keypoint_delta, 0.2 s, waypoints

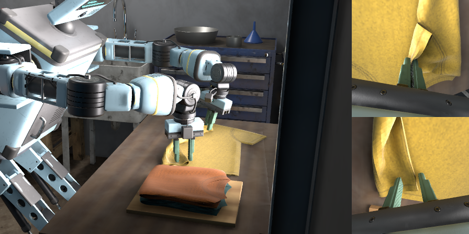R 30 554 1229, 0 100 -1, 97 0 25, 33. L 126 544 1486, -22 97 5, -74 -20 64, 2. Base. Camera 575, 0 32 95, 100 -1 0

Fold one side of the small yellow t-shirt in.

R500500500510499502490499497 L499499500504502497498500503
